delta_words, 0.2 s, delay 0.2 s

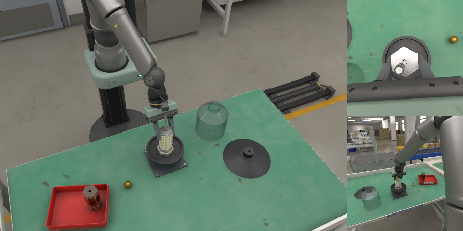R -9 925 701, 18 89 -42, -91 0 -40, 44. Camera 1087, 2 76 65, 100 -2 0

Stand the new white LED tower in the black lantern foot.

R down 11 tipaway 0 close 29
